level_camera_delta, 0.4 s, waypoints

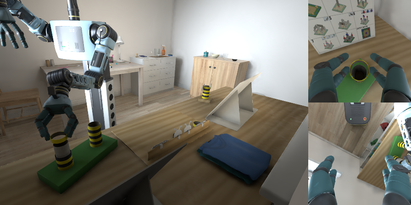R -599 53 712, 0 100 0, 95 0 -32, 112, tips 19 -66 131, 19 66 131, -19 66 131, -19 -66 131. L -303 300 441, 23 62 -75, -96 0 -29, 47, tips 19 31 131, 19 -32 131, -19 -32 131, -19 31 131. Base. Camera 478, 1 39 92, 100 -3 0

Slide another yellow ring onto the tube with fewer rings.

R500500500500500500500 L500504500500500500499i500500500m500501500r500499500
